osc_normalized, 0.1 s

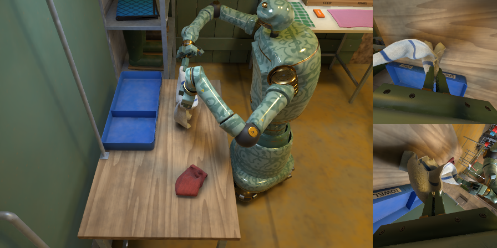R 537 -4 992, 14 86 -49, -66 45 60, 3. L 524 259 995, 16 -32 -93, 24 93 -28, 7. Base. Camera 525 1145 1796, 0 -69 -72, -100 0 1

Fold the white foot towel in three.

[0.075, -0.016, 0.117, -0.059, 0.141, -0.182, 0.98, 0.102, 0.054, 0.114, -0.066, -0.008, 0.117, 0.87, 0.000, 0.000, 0.000]
